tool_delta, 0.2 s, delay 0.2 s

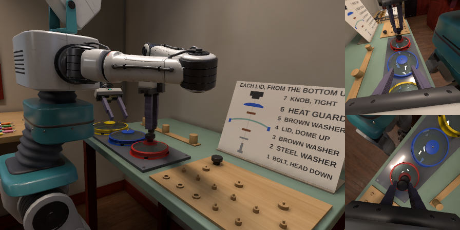R -69 195 783, 0 100 -1, 32 1 95, 38. L -242 214 999, 48 64 -59, -78 0 -63, 60. Base. Camera 308, 1 19 98, 100 -4 0

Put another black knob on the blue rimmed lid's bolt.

R589548497500500467490 L500500500500500500500 B500500500
